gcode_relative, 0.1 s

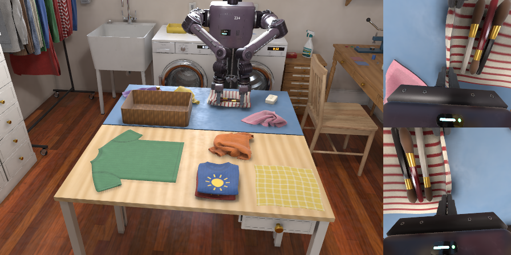R 578 -55 40, 1 0 -100, 100 1 1, 2. L 579 82 40, 0 0 -100, -100 0 0, 7. Base. Camera 2268 -43 870, -85 -8 -51, -10 99 0

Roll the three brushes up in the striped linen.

T1 G91 G1 X-5.6 Y-0.1 Z5.6 A-0.1 B-1.0 C0.0 S3.4
T2 G91 G1 X-5.2 Y0.4 Z5.4 A0.2 B-1.1 C0.0 S5.7
